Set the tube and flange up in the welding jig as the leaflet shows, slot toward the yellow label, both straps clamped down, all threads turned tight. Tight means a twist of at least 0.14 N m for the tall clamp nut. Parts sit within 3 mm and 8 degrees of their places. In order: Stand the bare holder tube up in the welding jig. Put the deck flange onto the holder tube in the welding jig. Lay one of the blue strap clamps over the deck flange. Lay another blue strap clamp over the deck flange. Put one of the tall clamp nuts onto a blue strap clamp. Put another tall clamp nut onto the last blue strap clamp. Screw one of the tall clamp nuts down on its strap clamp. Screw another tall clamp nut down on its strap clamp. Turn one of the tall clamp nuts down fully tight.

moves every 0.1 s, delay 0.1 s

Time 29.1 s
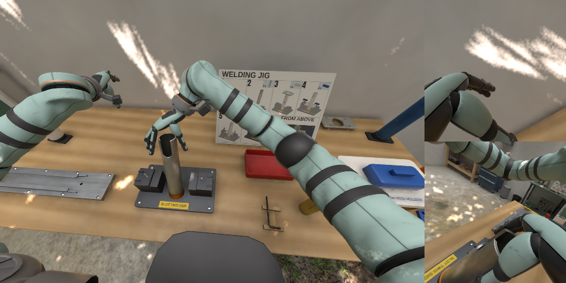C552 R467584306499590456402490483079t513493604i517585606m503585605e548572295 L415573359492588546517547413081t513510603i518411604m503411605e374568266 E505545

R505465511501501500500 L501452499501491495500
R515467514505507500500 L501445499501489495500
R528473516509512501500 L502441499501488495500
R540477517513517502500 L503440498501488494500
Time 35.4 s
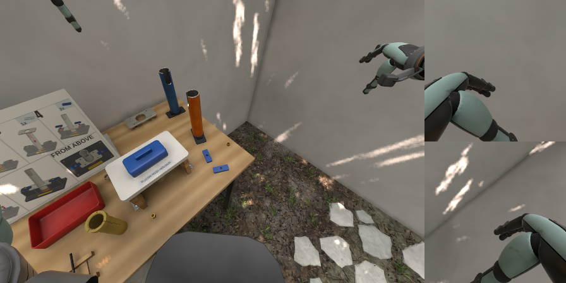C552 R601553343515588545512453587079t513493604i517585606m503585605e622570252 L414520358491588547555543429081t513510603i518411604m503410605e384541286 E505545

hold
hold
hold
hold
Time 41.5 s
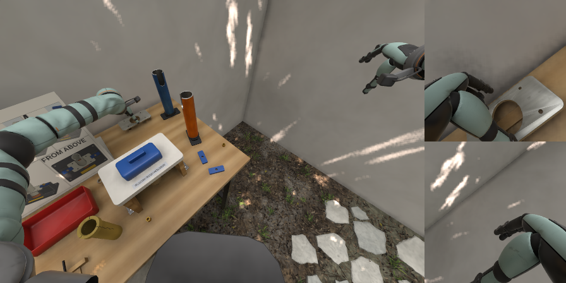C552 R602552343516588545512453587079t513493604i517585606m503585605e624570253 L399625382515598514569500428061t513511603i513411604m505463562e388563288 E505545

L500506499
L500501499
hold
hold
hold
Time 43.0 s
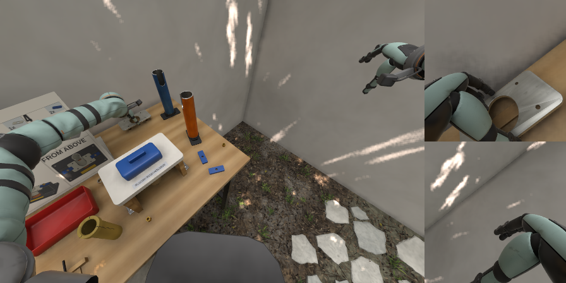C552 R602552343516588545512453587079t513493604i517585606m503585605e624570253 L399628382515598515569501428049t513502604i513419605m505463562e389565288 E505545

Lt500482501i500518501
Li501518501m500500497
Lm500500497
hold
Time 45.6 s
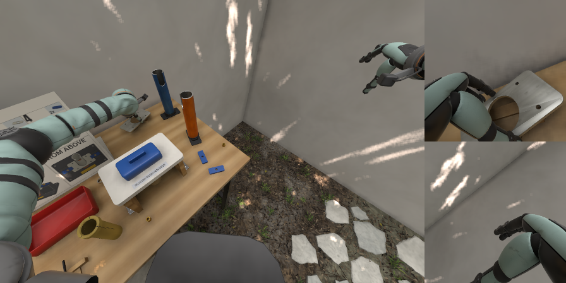C552 R602552343516588545512453587079t513493604i517585606m503585605e624570253 L401626380509598519591500458047t513501605i513420606m505462553e394565292 E505545

L500502498
hold
hold
hold
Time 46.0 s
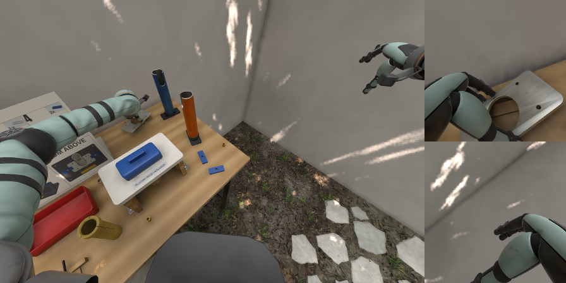C552 R602552343516588545512453587079t513493604i517585606m503585605e624570253 L402628380508598519592500461047t513501605i513420606m505462553e395566293 E505545

Lt500491501i500509501
Lt499500500i500501500
Lt500501500i500499500
Lt500501500i500498500
Lt500502500i500498500
Lt500502500i500498500
Lt500506499i500494499m500501503
Lm500501506
Lt500504499i500496499m500501506
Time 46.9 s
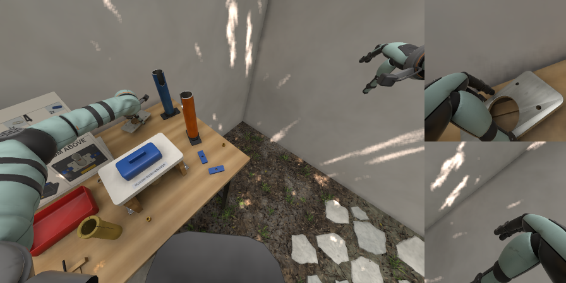C552 R602552343516588545512453587079t513493604i517585606m503585605e624570253 L402627380508598519592500460058t513509604i513412604m505463556e395566293 E505545

Lm500500505
Lm500500504
hold
L500493499
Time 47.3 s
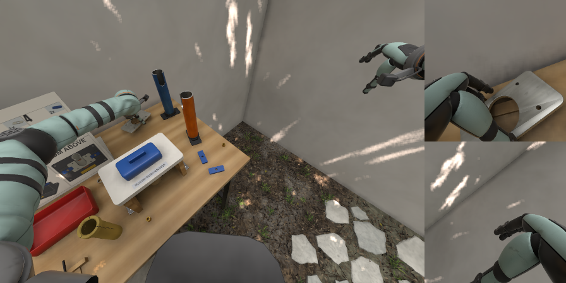C552 R602552343516588545512453587079t513493604i517585606m503585605e624570253 L402627380508598519592500460060t513510603i513411604m505464561e395566293 E505545

L500482498
L500476495505499498500
L499477489513499495500
L500482484519500492500
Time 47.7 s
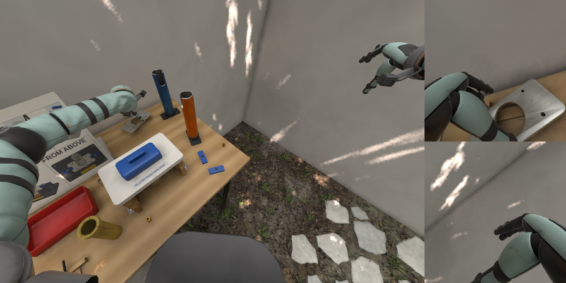C552 R602552343516588545512453587079t513493604i517585606m503585605e624570253 L402620378510596525592501461060t513510603i513411604m505464562e392563291 E505545

L501484481523500490500
L501487480523500489500
L501490483521501490500
L501492487516501492500
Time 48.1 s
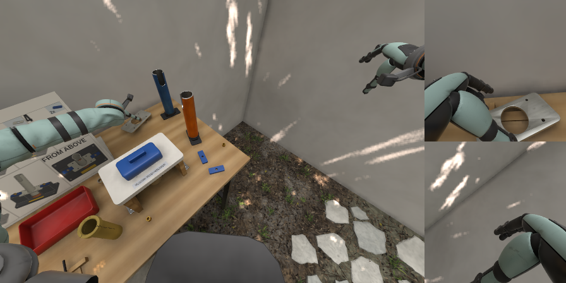C552 R602552343516588545512453587079t513493604i517585606m503585605e624570254 L403613371524578558592500461060t513510603i513411604m505464562e377560275 E505545

L501494491511500495500e492506485
L501496494507500497500e496508491
hold
hold
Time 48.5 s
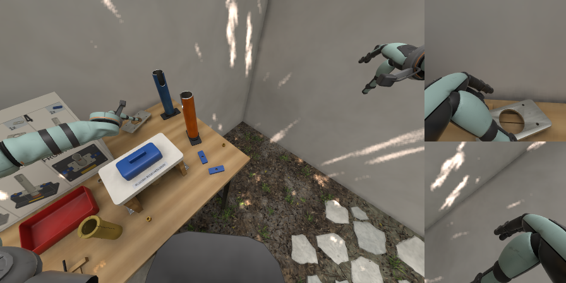C552 R602552343516588545512453587079t513493604i517585606m503585605e624570254 L403612369528570566592500461060t513510603i513411604m505464562e374562271 E505545

L500498499
hold
L499503503
L498512510e507518505
L497519515501500500500e511529506
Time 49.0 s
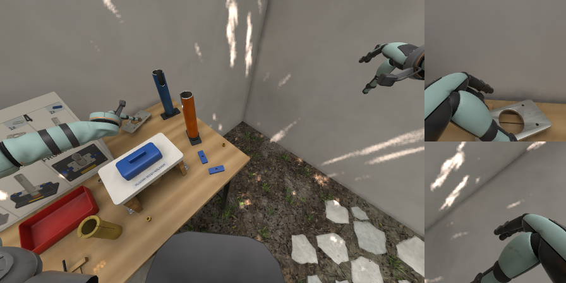C552 R602552343516588545512453587079t513493604i517585606m503585605e624570254 L403612370528570566592500461060t513510603i513411604m505464562e374562271 E505545

L495524518e515534507
L496524516e516532506
L497520509e513527502
L499516503e510523499
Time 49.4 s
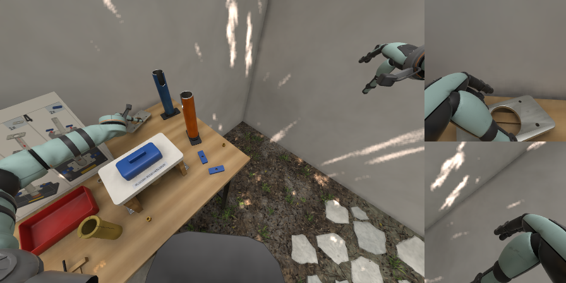C552 R602552343516588545512453587079t513493604i517585606m503585605e624570253 L401623377528570566592500461060t513510603i513411604m505464562e380575273 E505545

L500514499e509521498
L500510499e508515498
Le505507499
hold
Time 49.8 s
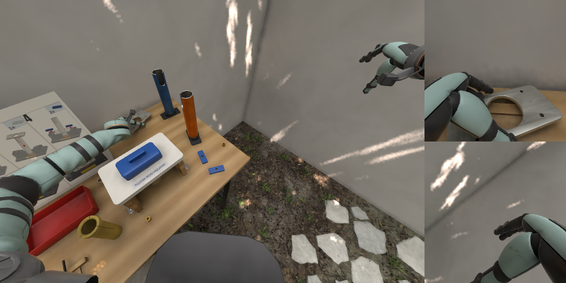C552 R602552343516588545512453587079t513493604i517585606m503585605e624570254 L401629378528569566592500461060t513510603i513411604m505464562e384584272 E505545

Lm500500501
hold
Lt500496501i500504501
hold
Lt500496501i500504501
Lt500494500i500507500
hold
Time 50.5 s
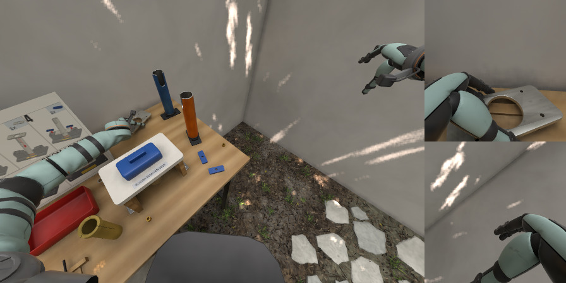C552 R602552344516588545512453587079t513493604i517585606m503585605e624570254 L401630379528569566592501461052t513505605i513417605m505464563e384584273 E505545

Lt500495500i500505500
Lt500497501i500503501m500500499
Lt500492502i500509502m500500498
Lt500486502i500514502m500500497
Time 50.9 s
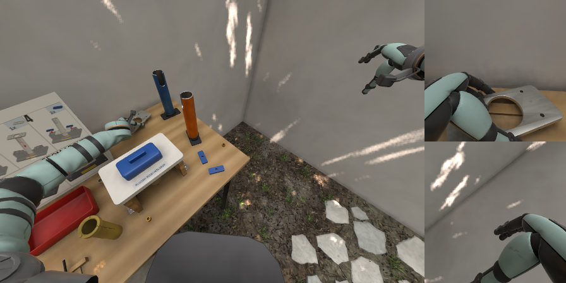C552 R602552344516588545512453587079t513493604i517585606m503585605e624570254 L401630379528569566592501461049t513503604i513419605m505464562e384584273 E505545

Li500514501
Lt500485501i500514501m500500497
Lm500500497
hold
Lm500500497
hold
L500495499
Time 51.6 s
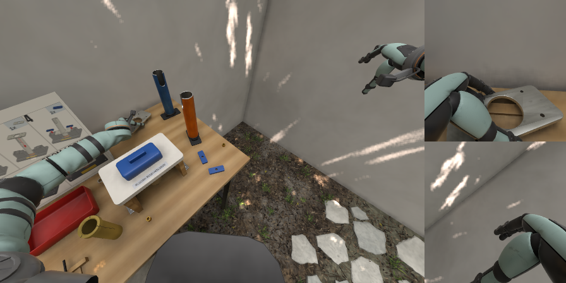C552 R602552344516588545512453587079t513493604i517585606m503585605e624570254 L401630379528569566592500461048t513502605i513421606m505463556e384584273 E505545

L500487499m500500498
L501480498500502500500
L503478495500503500500
L505474490500505500500m500499498
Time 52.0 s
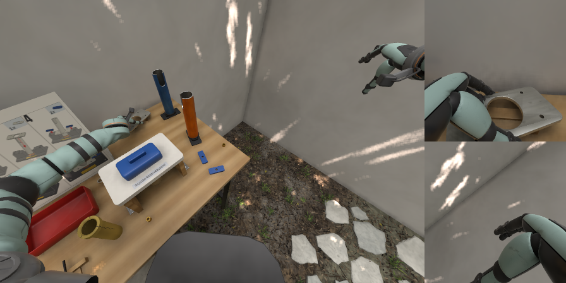C552 R602552343516588545512453587079t513493604i517585606m503585605e624570253 L401626378529570566592500460048t512502605i512421606m505463555e382582272 E505545

L508471484500509500500
L512467479500513500500e480472486
L514462476500515499500e479464484
L515460474500517499500e481461483
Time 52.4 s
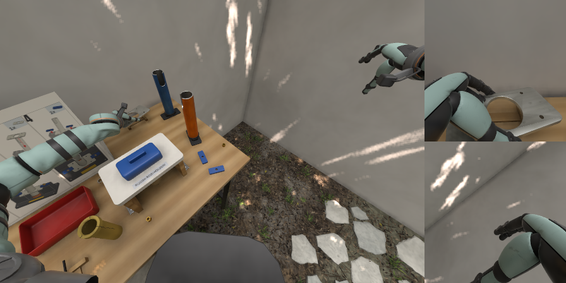C552 R602552343516588545512453587079t513493604i517585606m503585605e624570253 L405613372537570562586501449048t512502605i512421606m505462553e375573267 E505545

L517459474500517500500e485459484
L518458475500517500500
L519457478500518499500
L521458481500518499500
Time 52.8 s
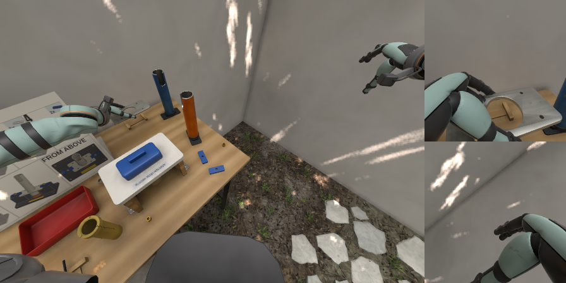C552 R602552343516588545512453587079t513493604i517585606m503585605e624570254 L413596361551570551571500429048t512502605i512421606m505462553e368555259 E505545

L524458484500518500500
L526457487500518500500
L527456491500518499500
L528457494500518499500
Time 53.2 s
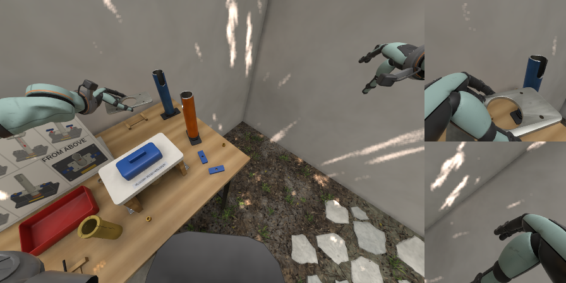C552 R602552344516588545512453587079t513493604i517585606m503585605e624570254 L423579353562570536550500413048t512502605i512421606m505462553e367540255 E505545

L529457496501517500500
L531458498501517500500
L531459500500517499500
L528462500500515499500
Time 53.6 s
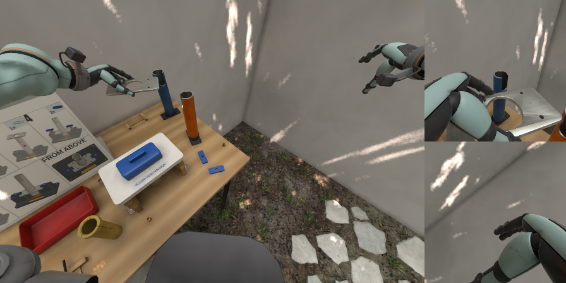C552 R602552344516588545512453587079t513493604i517585606m503585605e624570254 L438559351570570517523500403048t512502605i512421606m505462553e370539263 E505545

L524468500500513500500
L519474499500510500500
L513481499501507499500
L507489499501504499500
